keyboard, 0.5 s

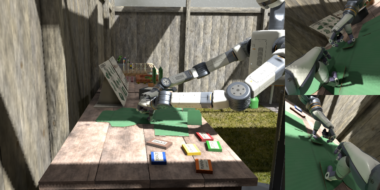R 22 405 1461, -31 89 -34, -58 -46 -67, 29, tips 18 17 107, 16 79 107, 7 43 74, -10 40 66, -21 39 60. L 14 407 1355, -26 89 37, 51 46 -73, 30, tips 15 -16 107, 16 -78 107, 6 -44 74, -10 -41 67, -21 -39 60. Base. Camera 428, 0 21 98, 100 0 0

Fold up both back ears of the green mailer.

R> f6 thumb -2 -1 0 L> thumb 0 1 0
